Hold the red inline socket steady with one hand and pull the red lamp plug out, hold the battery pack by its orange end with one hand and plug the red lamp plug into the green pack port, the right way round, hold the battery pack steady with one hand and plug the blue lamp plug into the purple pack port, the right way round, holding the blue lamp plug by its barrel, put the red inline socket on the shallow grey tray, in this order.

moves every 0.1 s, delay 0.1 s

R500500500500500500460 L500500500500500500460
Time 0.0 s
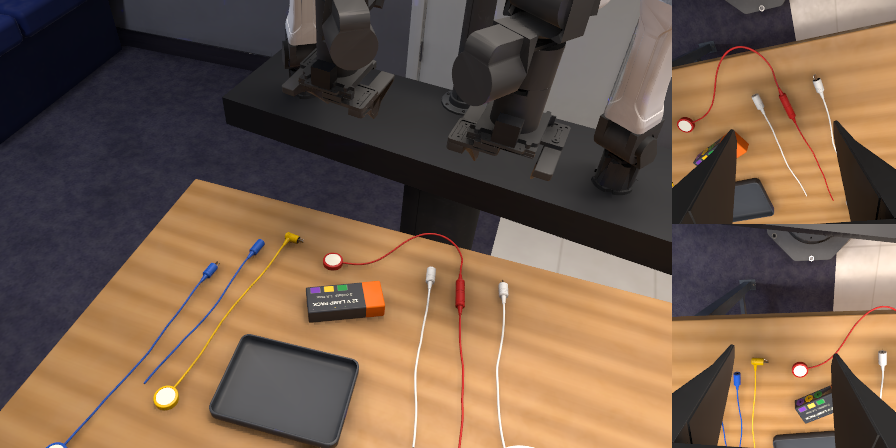C544 R507624437500600499588500452075 L556624401499600500587501450075

R501503494497498499460 L498504498498499501460
R503509485492494498462 L495510494496497502462
R505518470484488496500 L490521488492495504500
R507528453476482495500 L483532480488491505500
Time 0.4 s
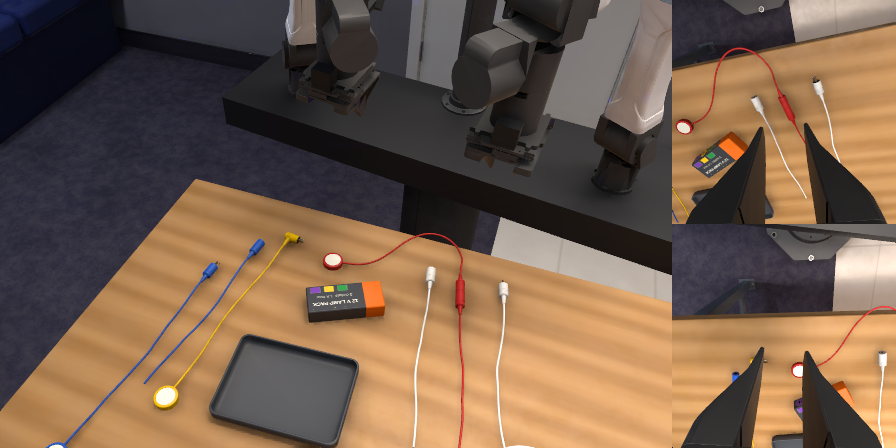C544 R507626436501600497589498454030 L556626401499600500587501451030

R508533437468477495500 L479541475485488507500
R509534425461474496500 L475547471482486508500
R509530418456472497500 L475548469480485510500
R509524416452472499500 L475547468479484511500
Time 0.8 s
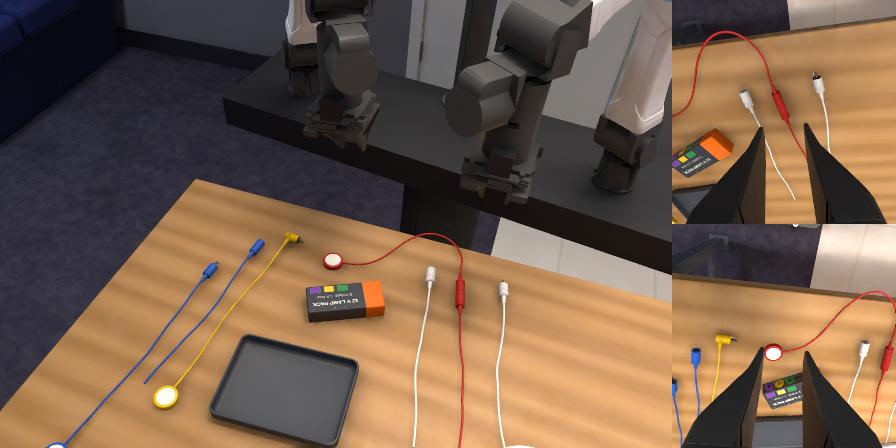C544 R507638423506596474596487474030 L553640397498599489591498459030

R508516417450472501500 L476545468478483513500
R506507421449473503500 L478543469478483514500
R505497428451476505500 L480541470480484514500
R504488438456480505500 L482539470482486513500
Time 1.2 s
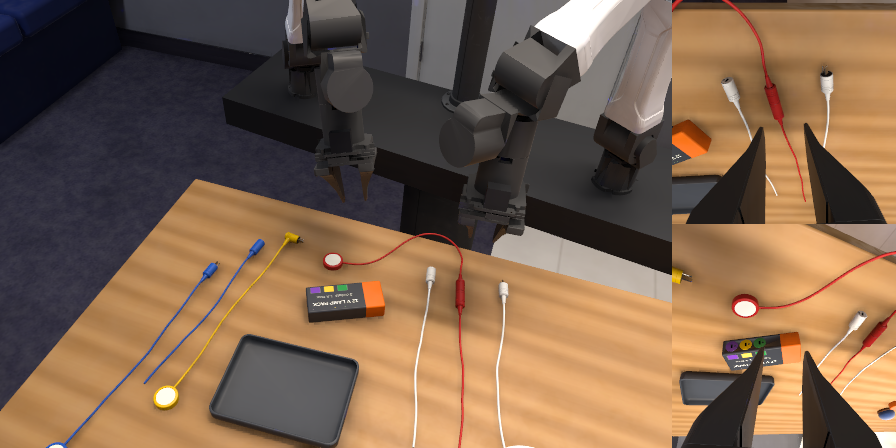C544 R507647407513582444599486502030 L551654392494596474596498472030

R505482451464485504500 L483533472485489511500
R504481463473490503500 L484526476
R504483475 L485516481
R503487484
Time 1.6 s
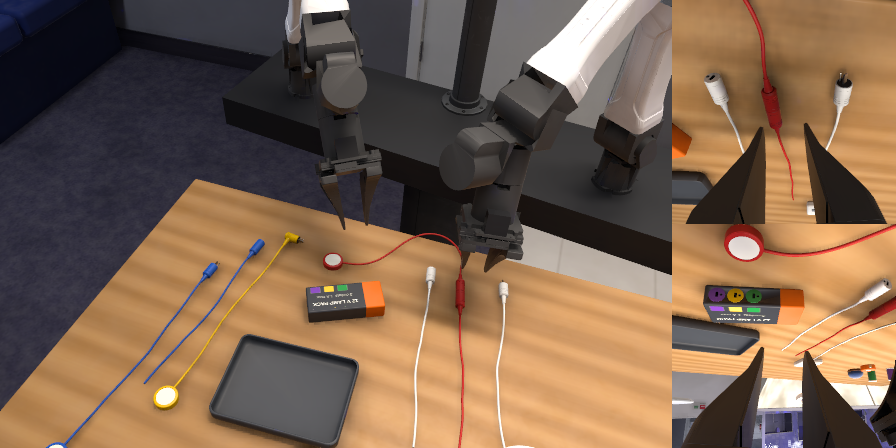C544 R508646397517565426598492516030 L549664387490593465598502480030

hold
hold
L497501495
L497503495500500501500
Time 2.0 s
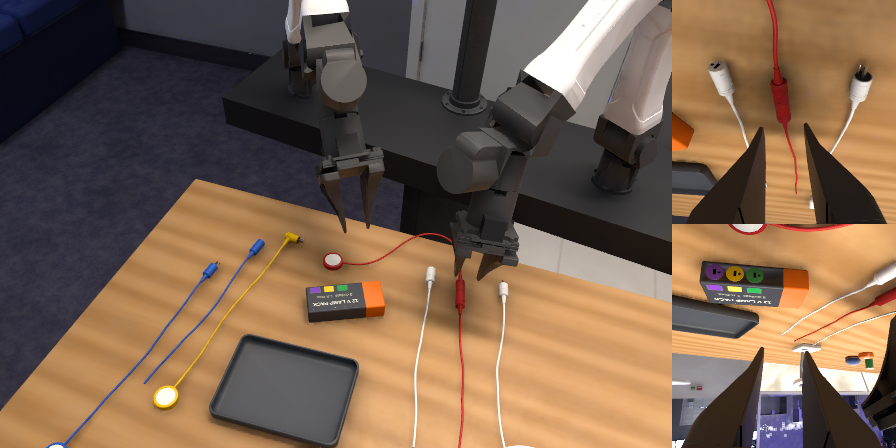C544 R508644395518562423598494518030 L547664386488592462598505480030

L495506494500501501500
L492511492501502501500
L489515490
L489518489
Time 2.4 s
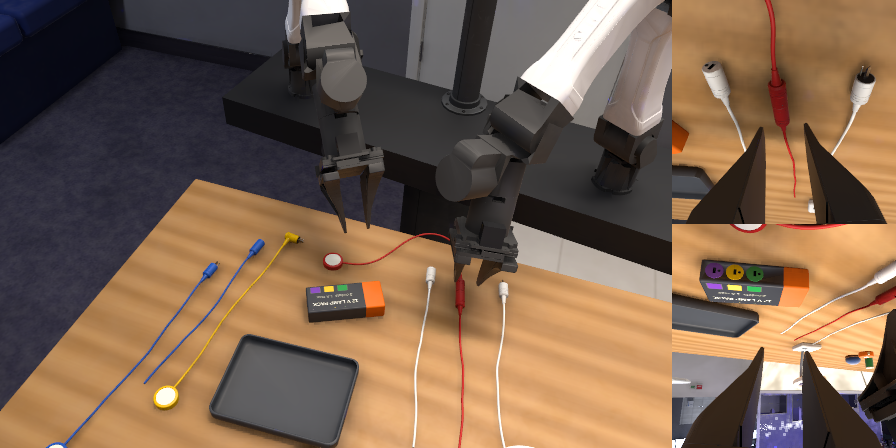C544 R508644395518562423598494518030 L546667384489592463598504480030

L489519489
L491515490
L492511492499502503470
hold
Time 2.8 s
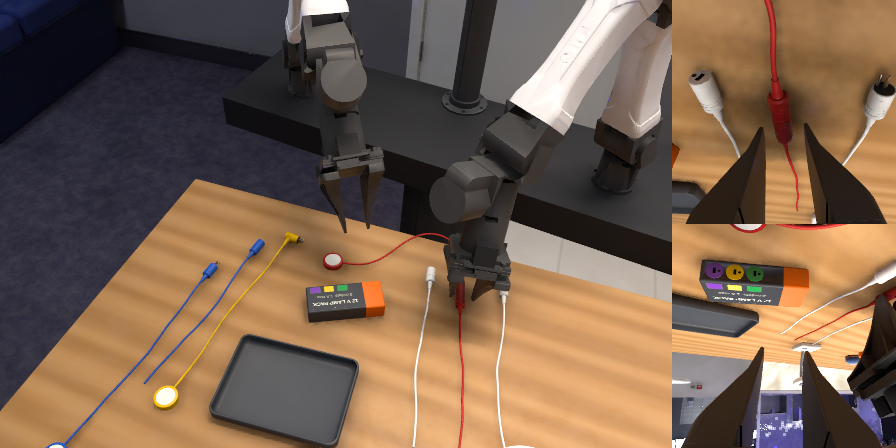C544 R508644395518562423598494518030 L545673382489593464598504480022

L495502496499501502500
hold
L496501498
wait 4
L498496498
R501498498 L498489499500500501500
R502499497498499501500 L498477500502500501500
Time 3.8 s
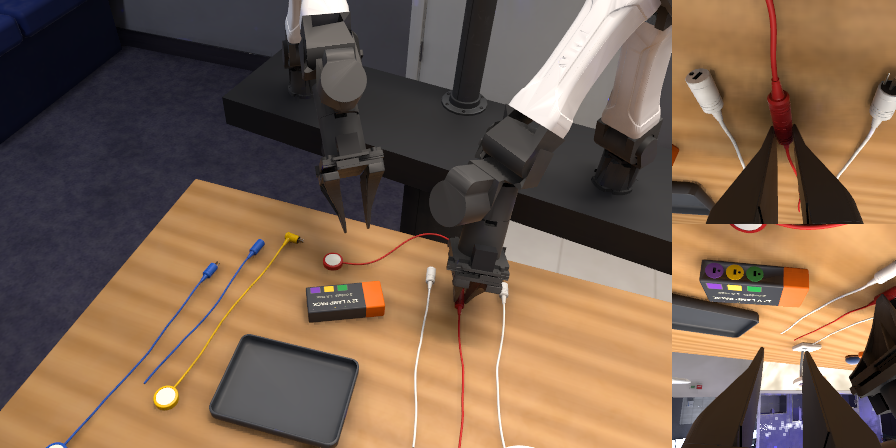C544 R508644395518562423598494518030 L544672381488592463598505479013

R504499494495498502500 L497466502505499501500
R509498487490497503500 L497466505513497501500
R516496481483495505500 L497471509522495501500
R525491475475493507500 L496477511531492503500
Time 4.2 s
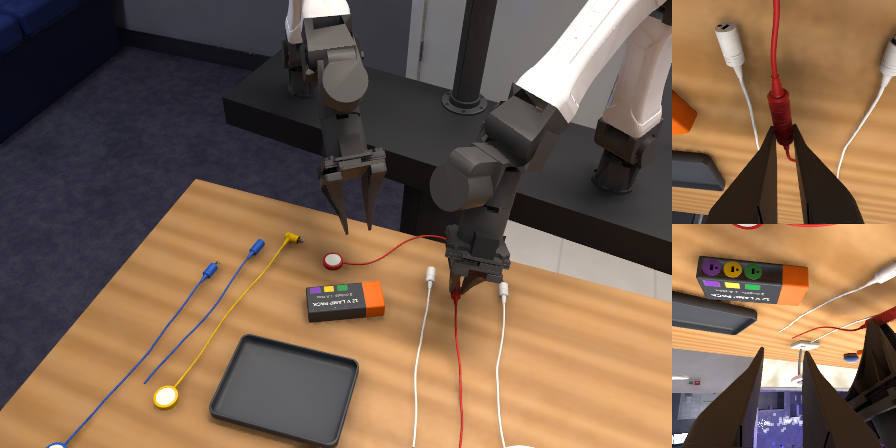C544 R510645394519559421598496520030 L541662378485593467598510482014

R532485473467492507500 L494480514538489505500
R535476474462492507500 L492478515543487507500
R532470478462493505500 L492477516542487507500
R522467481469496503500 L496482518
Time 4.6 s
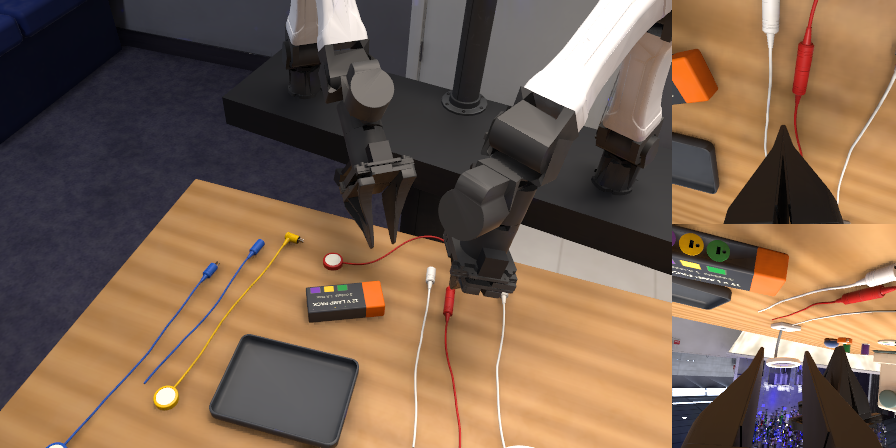C544 R520647391523541412595509529030 L537656376480598494598520497000

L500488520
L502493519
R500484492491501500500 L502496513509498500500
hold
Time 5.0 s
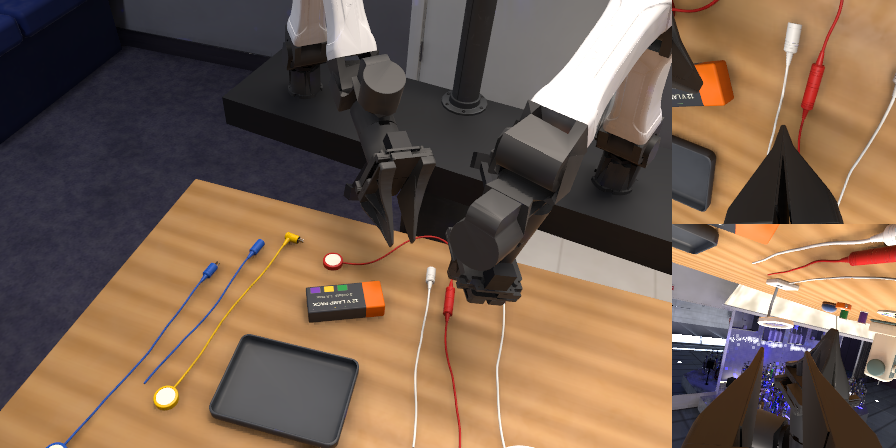C544 R524640387525525407595515529030 L537653380479597510598521504000

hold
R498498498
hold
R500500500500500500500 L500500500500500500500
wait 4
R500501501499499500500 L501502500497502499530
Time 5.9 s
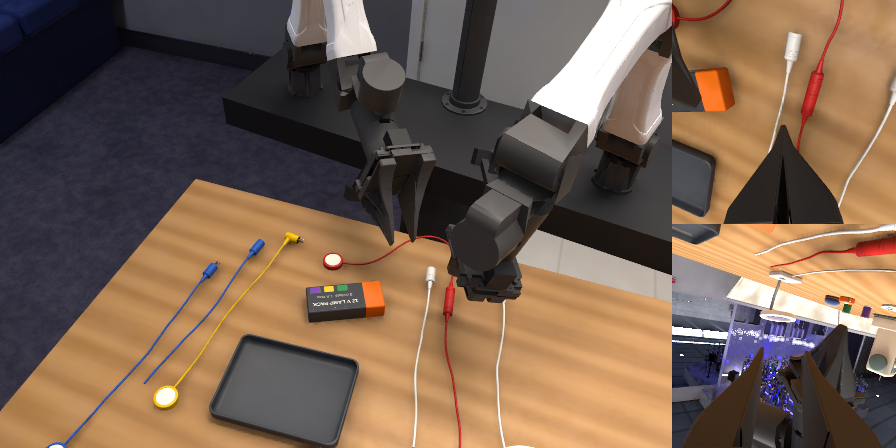C544 R524639387525524406595515529030 L537653380478597511598521505000

R500501502498499501500 L502505500493506497500
R501502505496498501500 L505509500486510494500
R501501507494497501500 L507512499480515492500
R501500508492496501500 L509514496475518490500
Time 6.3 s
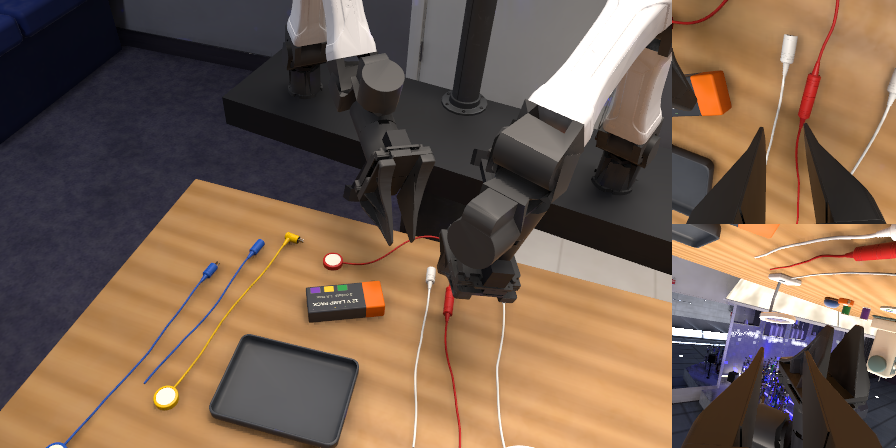C544 R523640388525524406594515529030 L538654382482598508598518499030

R501498508491496501500 L509515492472519489500
R502495506491496501500 L508518488473517489500
R502492504491496501500 L506520484477513491500
R502491501 L503520482483509494500
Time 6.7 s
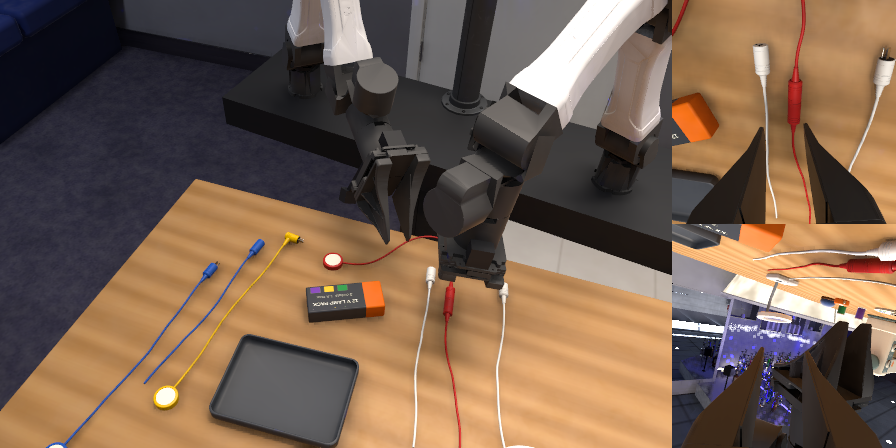C544 R523642392527520406593518531030 L541659384491599490598506479030

R502493500 L500516483
L499512486
hold
hold
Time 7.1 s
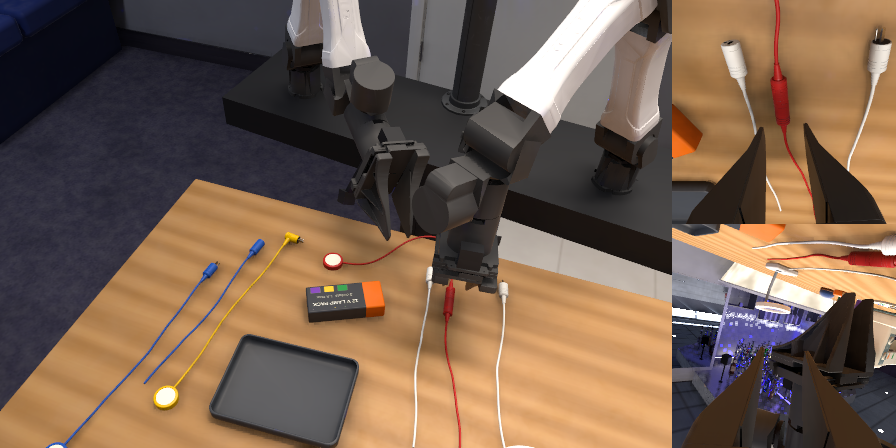C544 R523641392529517406593520532030 L541664381494598480597500474030

hold
L498505497500501501500
L497509498501501501500
L496515498502501501500
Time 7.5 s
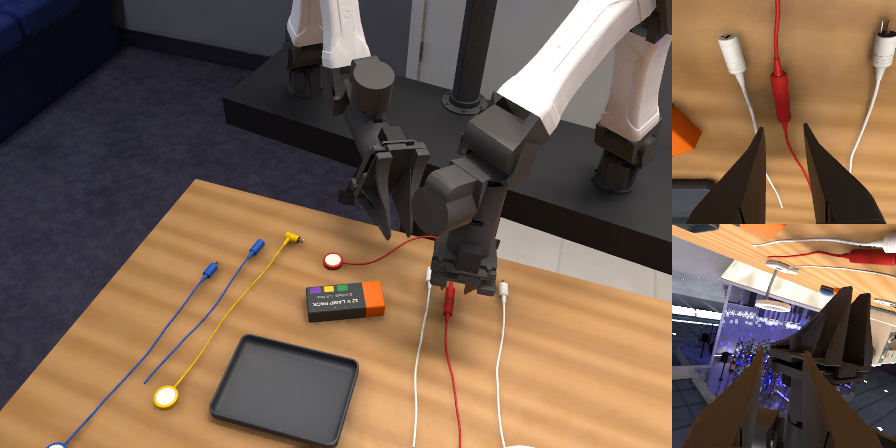C544 R523641392529516406593520532030 L541664380494598479596500474030

L495519498502502502500
L495521497502502502500
L495520496
L495517495
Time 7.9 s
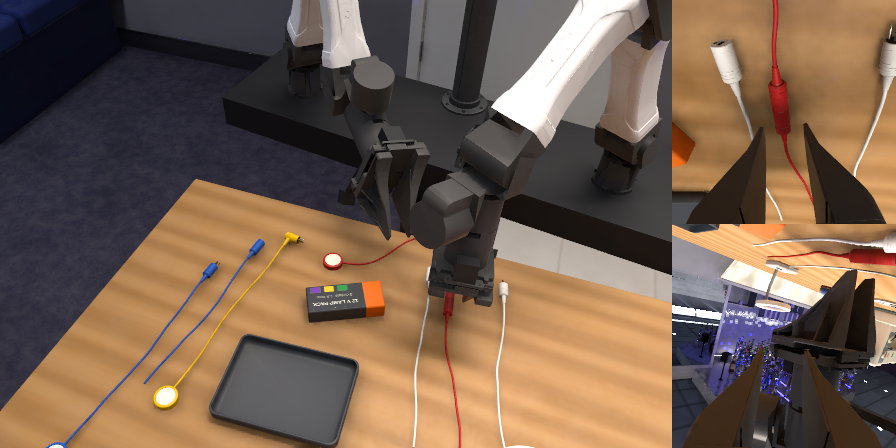C544 R523641392529516406593520532030 L541670380494598481596501473030

L495512496500501502470
L496508497
L497504498
hold
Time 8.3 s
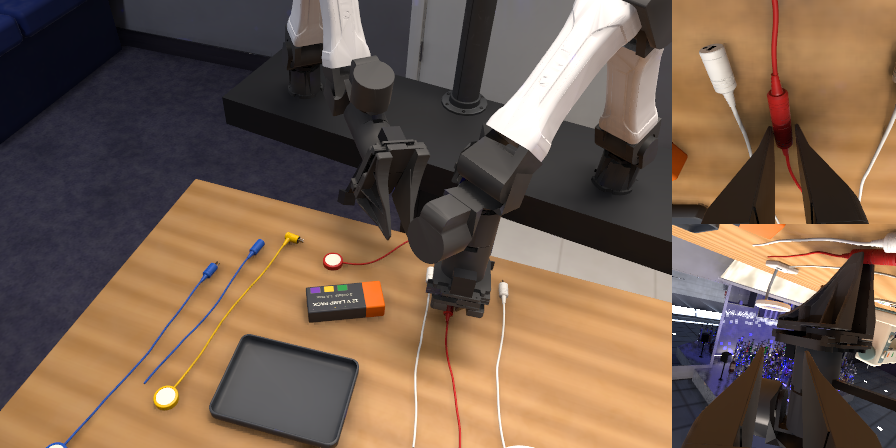C544 R523641392529516406593520532030 L540673379494598482596501473013

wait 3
L499496499
L499489500500500500500
L499478501502499500500
R502498499498499501500 L500467504505497501500
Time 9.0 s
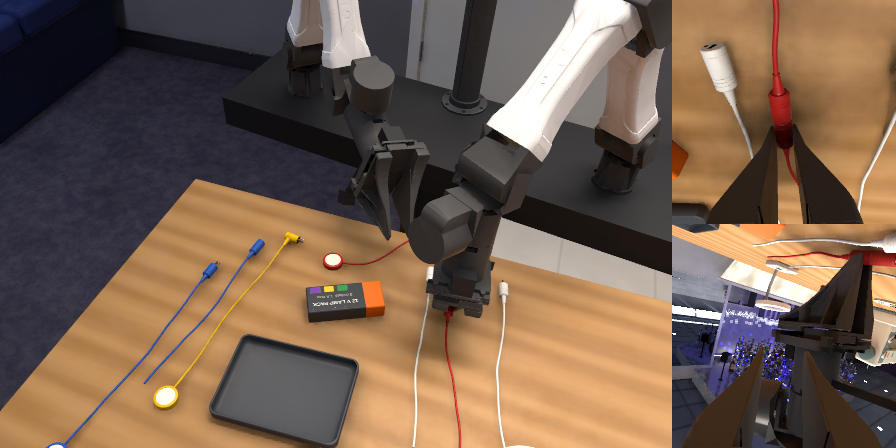C544 R523641392529516406593520532030 L540671378493598481596502473013

R504496499496499501500 L502466509513494502500
R507494500494499501500 L503469514521490503500
R510491500492498501500 L503475518530487506500
R512488500490498501500 L501477521537483508500
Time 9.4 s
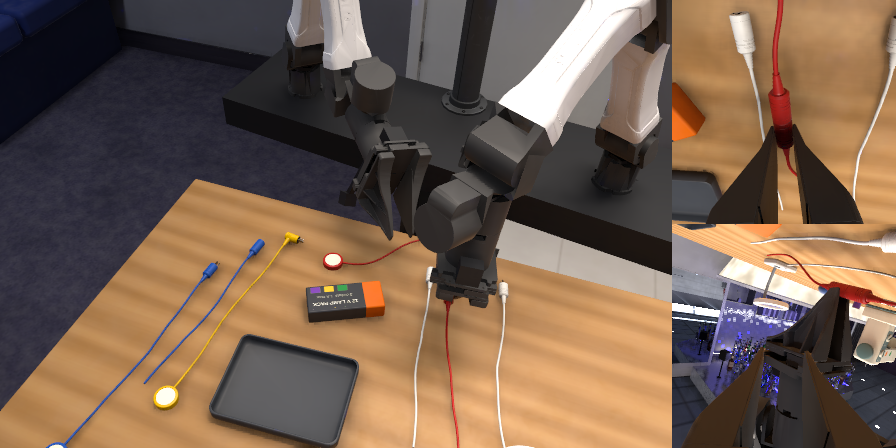C544 R525641392530514406592521533030 L539661377489599490598509480013

R512485499489498501500 L499475522541481510500
R512483499488498502500 L495470520543479512500
R511482499488499502500 L492464516543478514500
R510482499488499502500 L490460512542478515500
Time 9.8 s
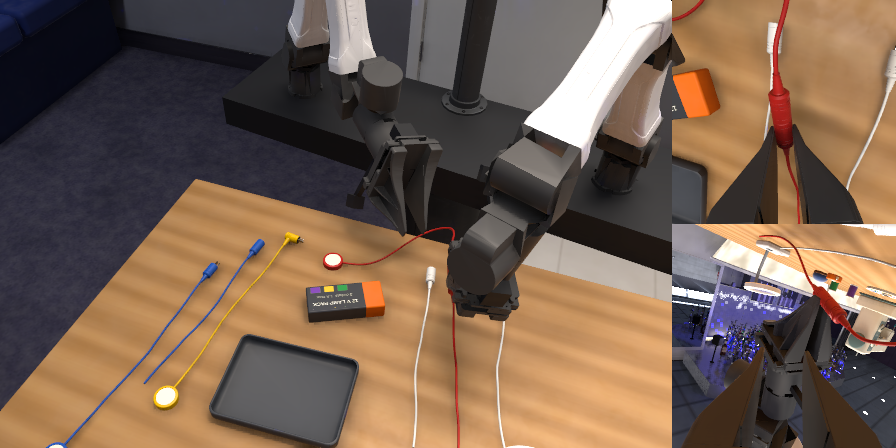C544 R529638393533507406591525534030 L538655378478595521598522504013

R510483496488499501500 L490459508539479514500
R510484493490499501500 L490461504534481513500
R509487490492500500500 L492468504526486510500
R508488489494500500500 L493477505519490507500
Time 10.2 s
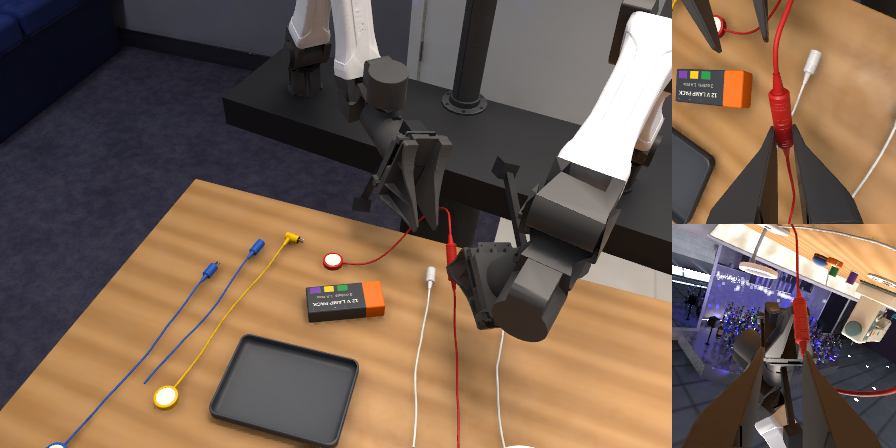C544 R533635392535500406590529533030 L537646377462582542592528528013

R505492491 L495485506
hold
hold
L498496503
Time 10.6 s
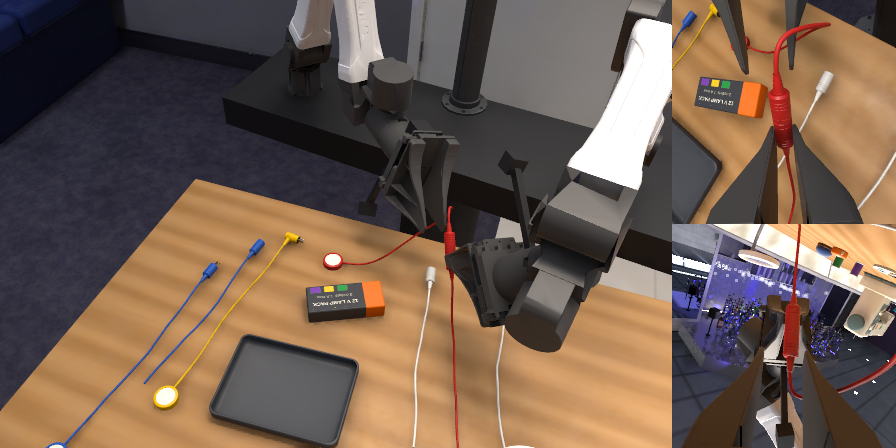C544 R534634390535498406590529533030 L536643378457577547589528535013

hold
hold
R501498499498500500500
R504496499496499499500
R507494497494497498500
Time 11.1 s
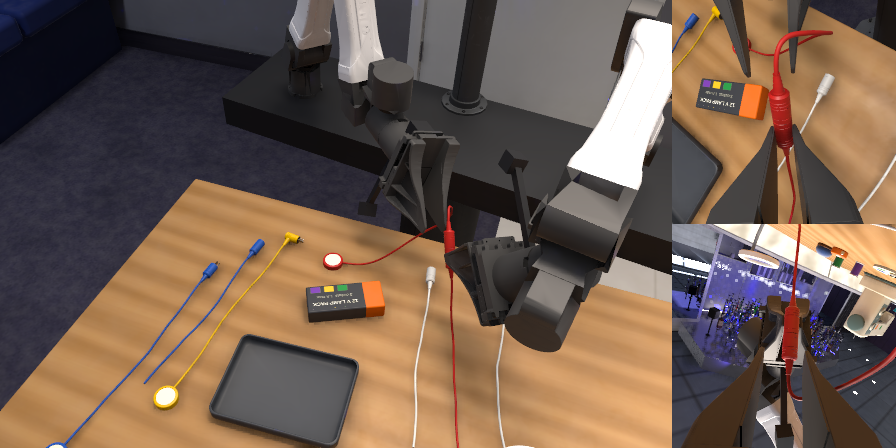C544 R534634390535498406590529533030 L536643378457577547589528535013

R510492495492497498500
R512491492492496498500
R512491489493497498500
R510493488
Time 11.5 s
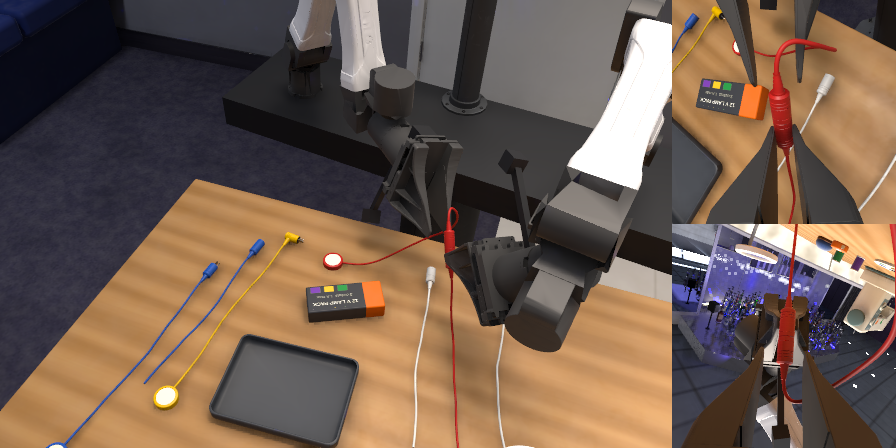C544 R536634387537493407590529533030 L536643378457577547589528535013

R507496490498498500470
R505499493
R503499496
hold
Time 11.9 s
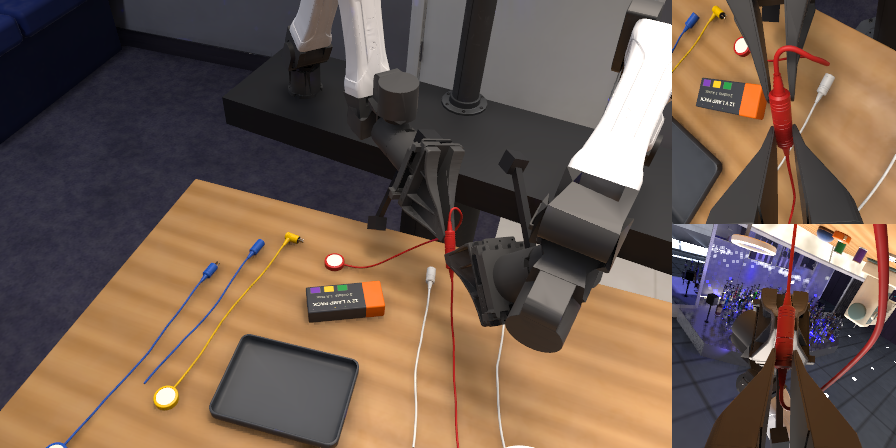C544 R538633385538491408590529534013 L536643378457577547589528535013

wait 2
R504488500495499498500 L499504496498500499500
R506475501491497496500 L500511489494500499500
R508461502487497494500 L501518481490500498500
R509448504483496492500 L503524474486500497500
R510440506480496491500 L503527471483500496500
R511435508479495490500 L502528468481500496500
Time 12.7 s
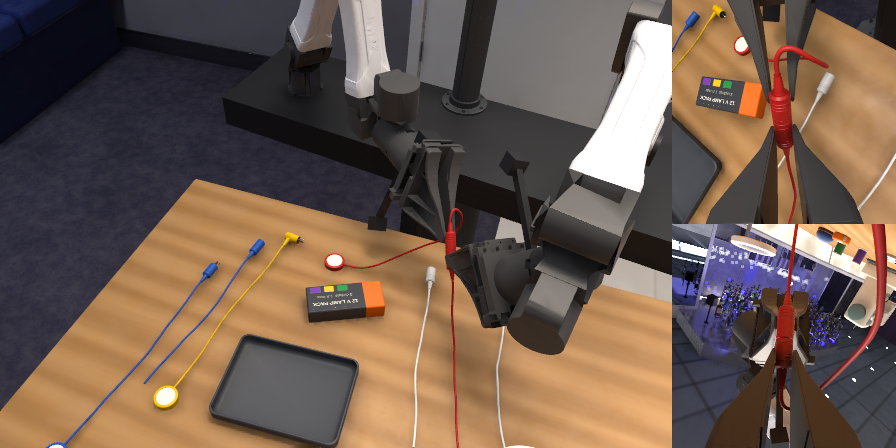C544 R538632385538491408589529534013 L536644377457577547589528536013

R509437510480495490500 L502526471482501497500
R507442513482496491500 L501522476485501497500
R503457515489497494500 L499511489492501498500
R495496515503501501500 L497491511505500501500
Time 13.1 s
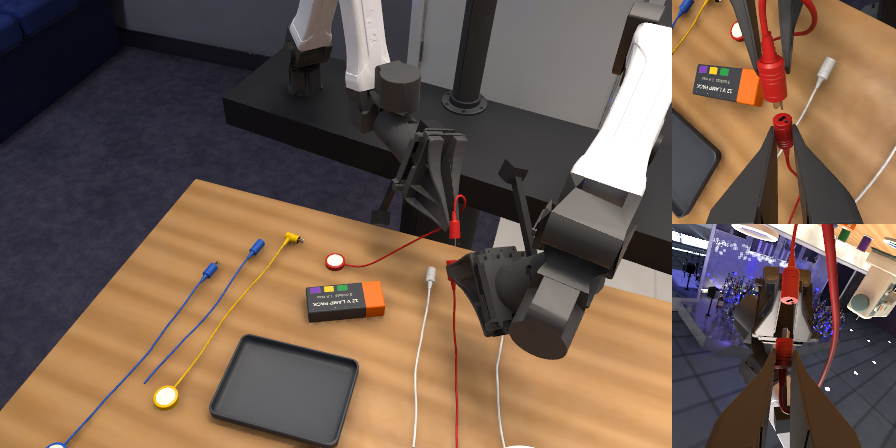C544 R540621387539479410590528532013 L536648373458582539590531532013

R492521513512503506500 L498482520511500501500
R491530510514504507500 L498479523513499502500
R492527506512504507500 L498481519512499502500
R494520503509503505500
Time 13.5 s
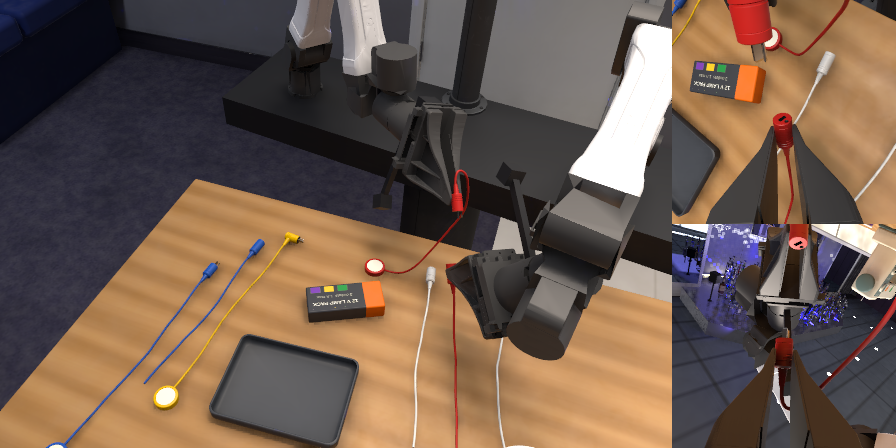C544 R539623391538485409590528533013 L536645376458579544590529533013

hold
hold
hold
hold
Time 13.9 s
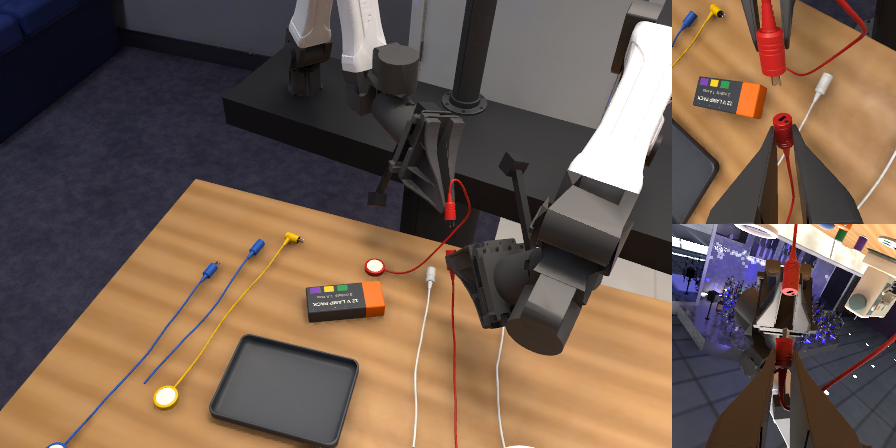C544 R538626391537491408590529534013 L536643378458577548589527535013

L498497502500500501500
R497502501500499503500 L499503502496503500500
R495501502498498507500 L500511503490507498500
R493501504496496512500 L503525504481512495500
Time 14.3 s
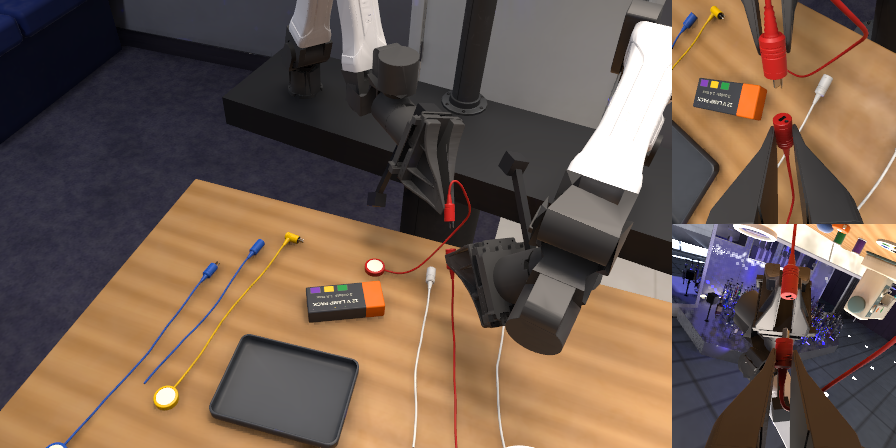C544 R537626391537492408590529533013 L536643379458577548590527535013

R492500505494493518500 L506538502472518491500
R490498507491491523500 L508546499465521489500
R490496508489489526500 L509549492460523487500
R491497510487488528500 L509547486457524487500
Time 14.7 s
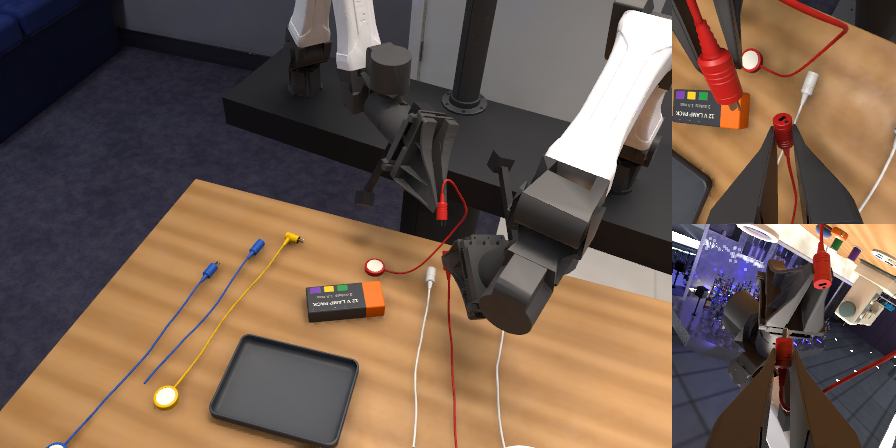C544 R533626393542493409584542535013 L537652384471588538596525515013

R493496511486487529500 L507542480455523487500
R494496513485487529500 L506536477455521488500
R496494513485487527500 L505530474457519490500
R498495511487489523500 L503526474463515492500
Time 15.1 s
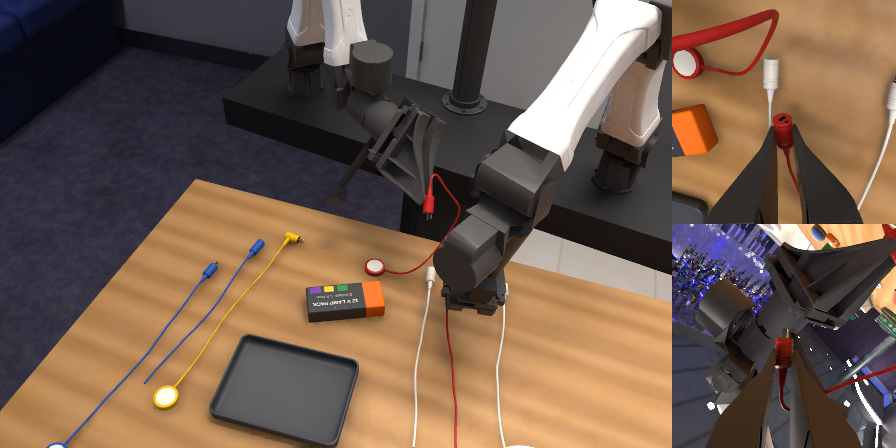C544 R530625395551494414567565536013 L540664384488599509598514485013

R500496509490491518500 L501523475470510495500
R501498506493493512500 L498520478479506497500
L497516483
hold
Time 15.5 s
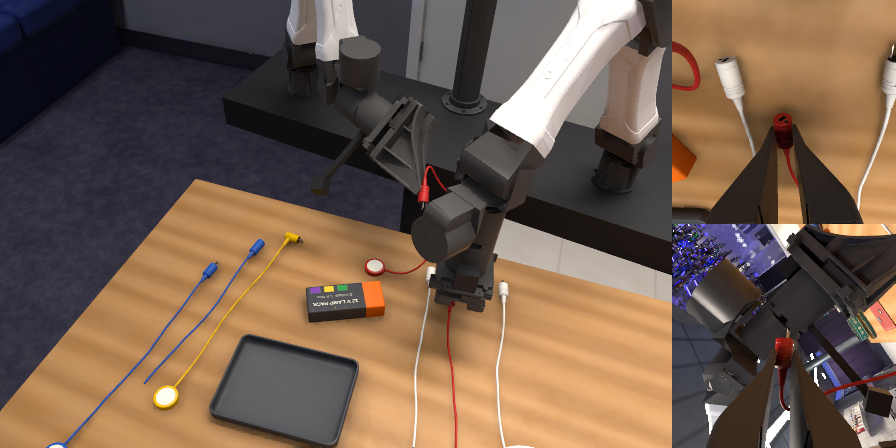C544 R529624397558495419553578533013 L541671381494599486596502473013

R502502502499498503500
hold
L499502496498501500500
hold
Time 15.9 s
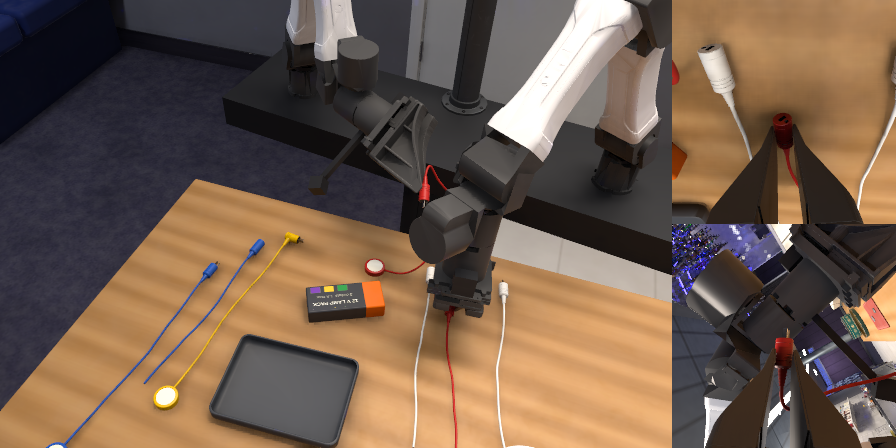C544 R529624398559495420551579533013 L540673379493598481596501472013

L500502498499501499513
hold
R500501500500500500500 L500500498
R500501500501500500500 L500494499500501500500
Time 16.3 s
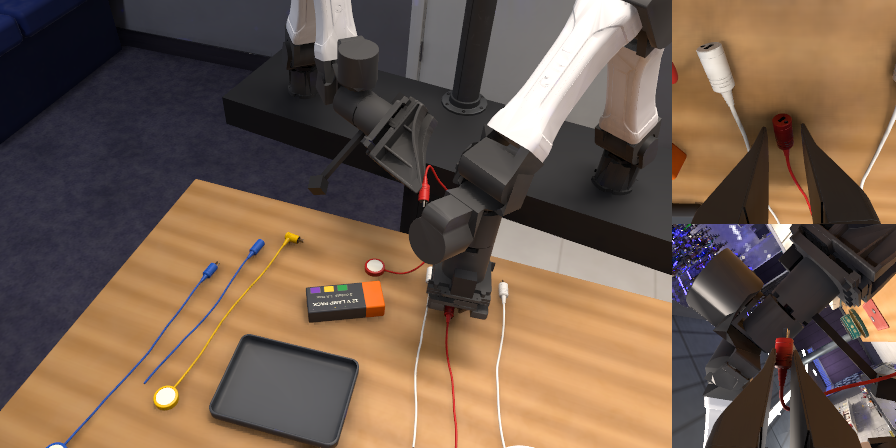C544 R529624398559495420551580533013 L540673379493598481596501472026

R500500501 L500487501500503500500
R500497504501501501500 L497478504502509499500
R500494508 L492472505503517499500
R500491512 L484471506504528498500
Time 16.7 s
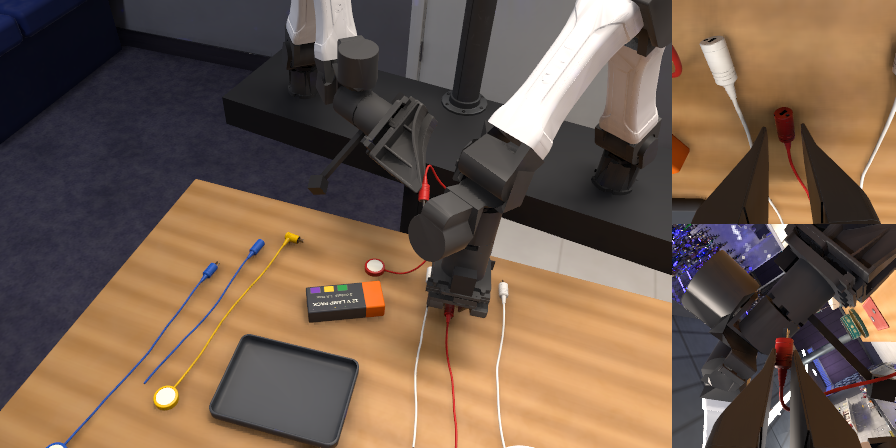C544 R529623398560495420551580533013 L539669378492598480595502470026

R500492513501502502500 L479474506505538498540
R500494512 L476479506505545497540
R500497508501501503500 L476484507505549497531
R500500503500500503500 L477488509504552498500
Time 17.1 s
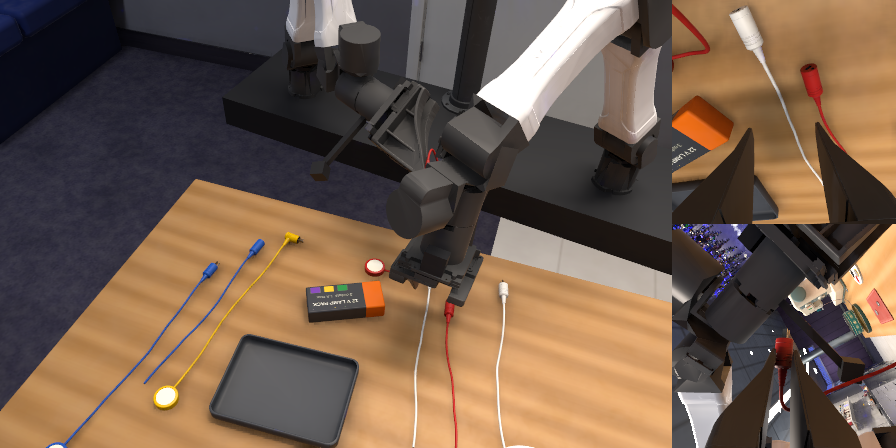C544 R530619402560494420551580532013 L530661377486598484582503442067

R500503497499499503500 L479491510503552499500
R501507492 L479494512501553500500
R502511487498498502500 L478497513500552501500
R502511485 L476503511499548502500
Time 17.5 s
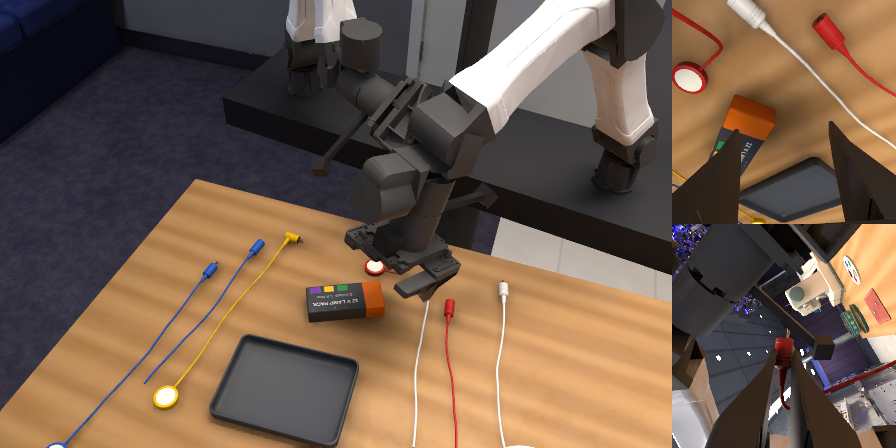C544 R530620401559496420549581533013 L522658379480598492548503412068

R501510485 L475508508498541504500
R501504489 L480513505498531503500
R501499493 L486514503
L490511500499512503500
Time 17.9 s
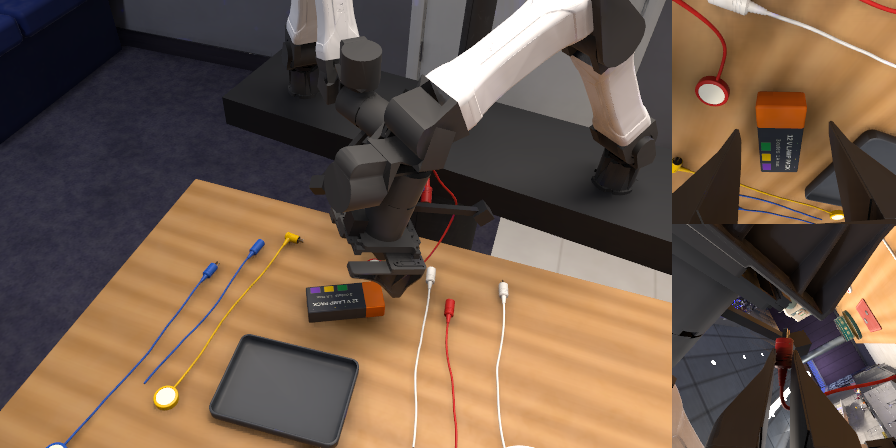C544 R530626397560498420548581534013 L516660382477597499513502401068

hold
hold
hold
L496506499499501500500
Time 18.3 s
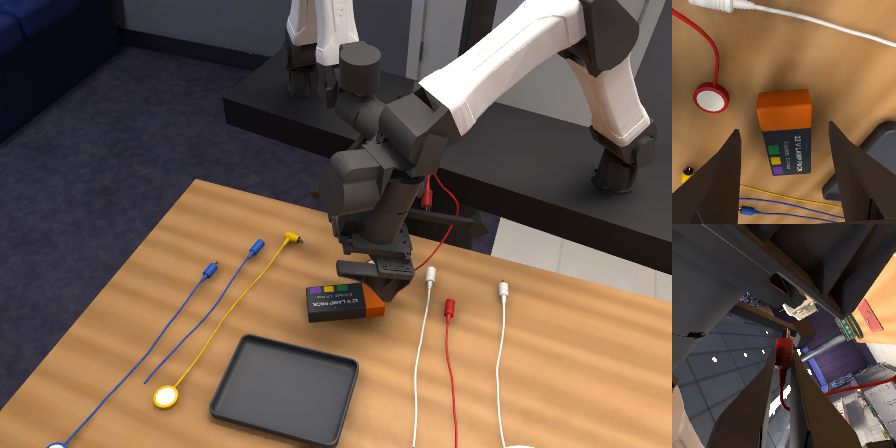C544 R530625397560496420549581533013 L515661382475597500506501400068

L496510498
L493518497499500499500
L490523496498499499500
L488525496
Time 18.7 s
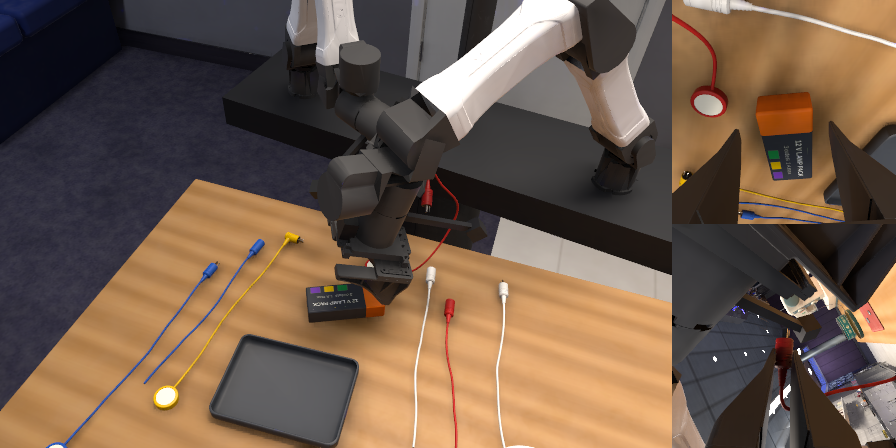C544 R530625397560496420549581533013 L514664382477597500506501400068

L488524496498499500500
L490519496
L492514496499499501460
L494509497499499501460
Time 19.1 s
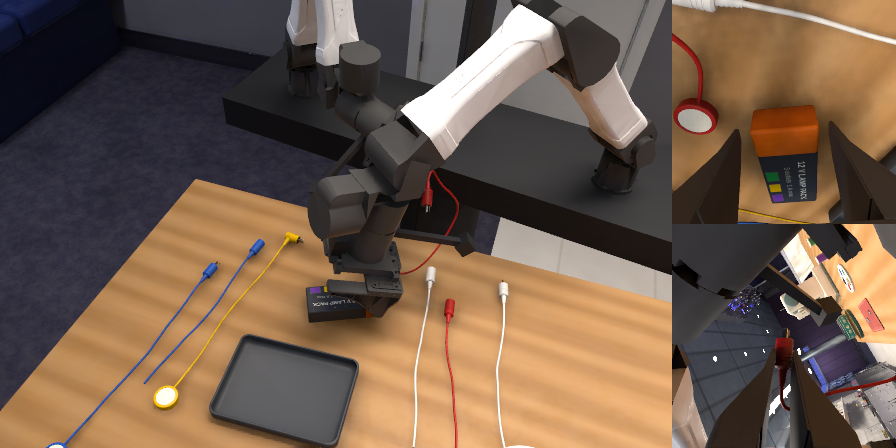C544 R530625397560496420549581533013 L512671382478598500506501400068

L496505498499499501460
L497503498499499501460
L497502498499499501490
L497502498499499501490
L497502498499499501490
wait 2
R500497499498499501500 L499496498500500501500
R500498499498500502500 L502489498503502502500
R499498498497500504500 L510477495508506505500
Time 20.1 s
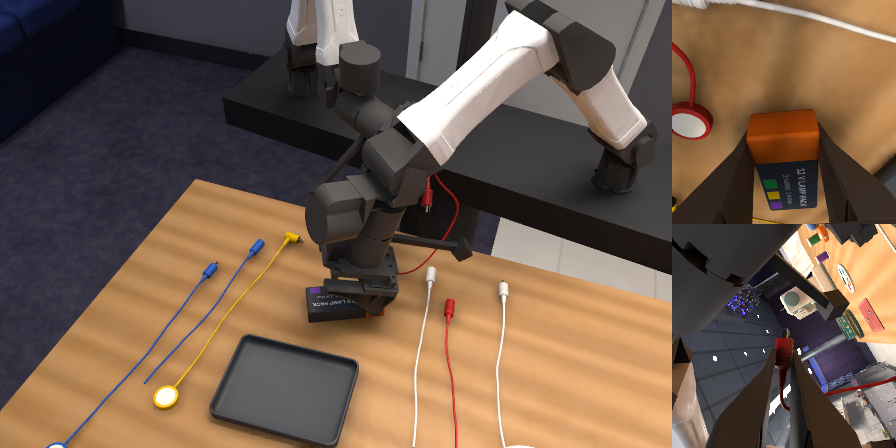C544 R530625397560496420548581532013 L511672381478598500506501400048

R499498498496500506500 L519463493514510509500
R498499496494500509500 L529452491519514515500
R498500496493500511500 L536447494524518521500
R498501495492500512500 L538445498525519527500
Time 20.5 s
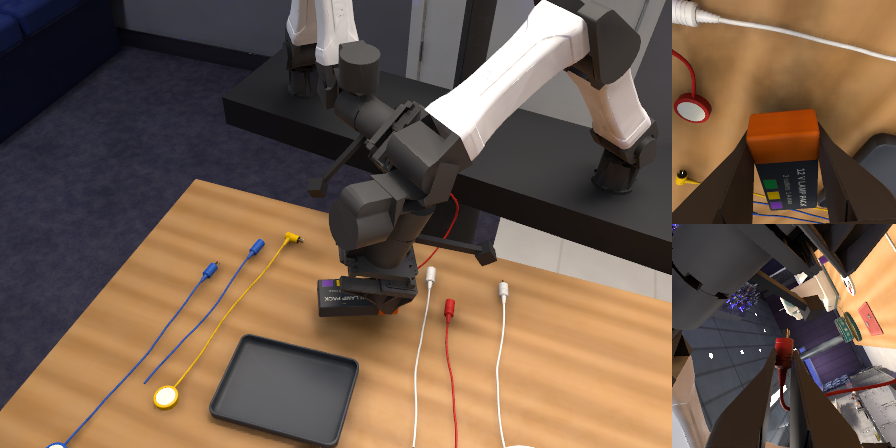C544 R529624396560496420544585529013 L519661375469594512500513401048

R498501495492500513500 L535443502524519532500
R498502492493500512500 L527446505520516533500
R497502490493499510500 L517453508516513531500
R497504489495499508500 L507465510511510524500
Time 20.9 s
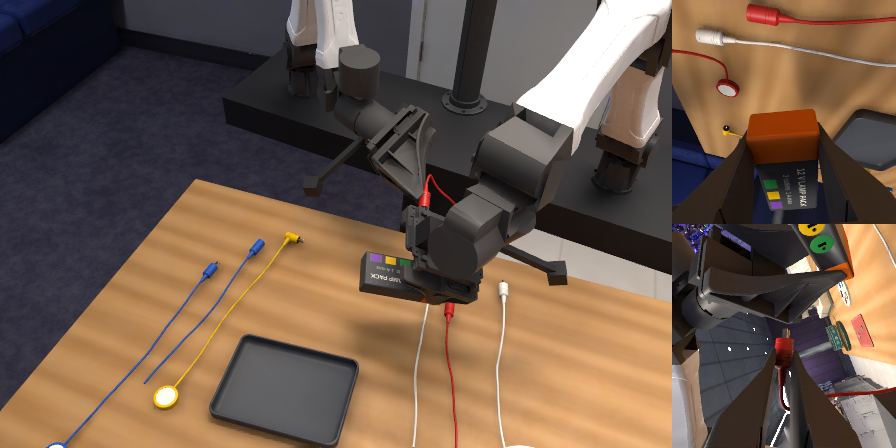C544 R528624394560496420536591523013 L530647372449580533483528406048

R498504489 L501477510
L497485509505505511500
R501500496
hold
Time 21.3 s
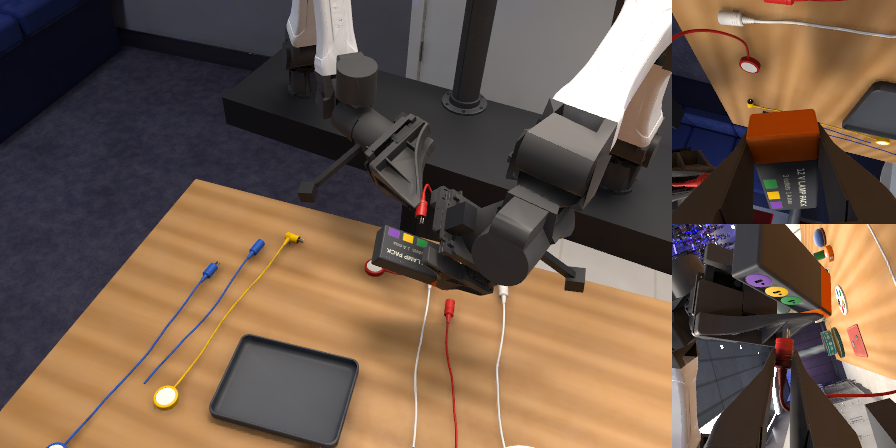C544 R527625391560497420532592521013 L531643373443572539476531408048

hold
R500501497499501499500
R499501495498503496500
R498501492496505494500
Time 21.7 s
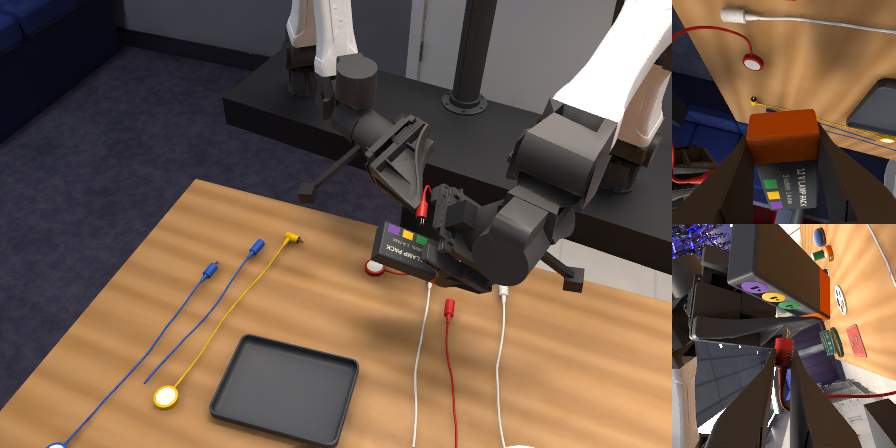C544 R528627391560497420532592521013 L531643373442571540475531408048

R496499490494506492500
R495496490494506492500
R495493491
R495491494495503495500
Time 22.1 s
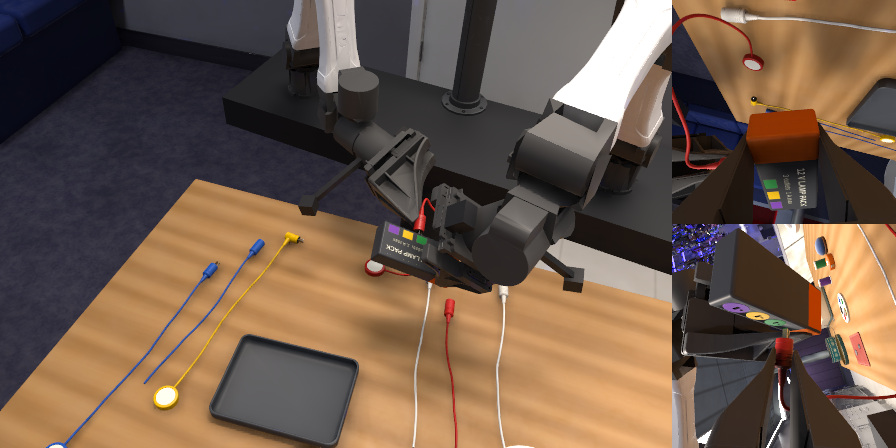C544 R527629388557493418537591518013 L531643373442571540475531408048

R497491496
hold
hold
hold
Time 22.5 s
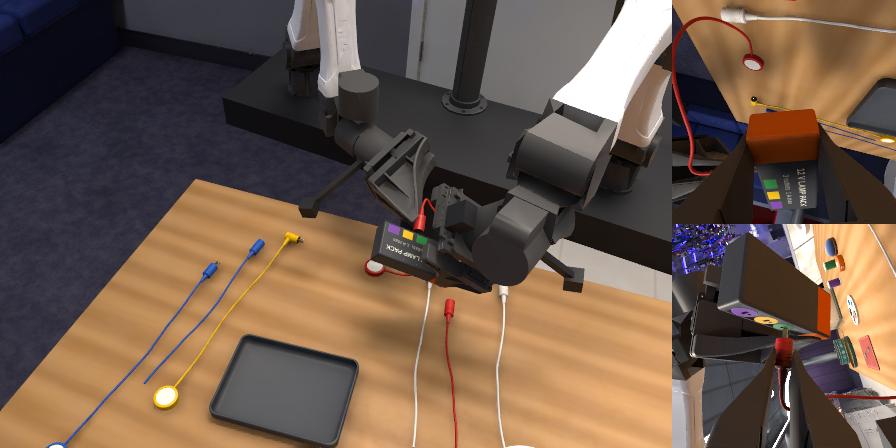C544 R527628388556490418539591515013 L531643373442571540475531408048

hold
R499498500499501499500
R500499500500501500500
R500500499501500500500
R500502498
R499503497
R500504496
R498506495502500500500 L498494507503501503500
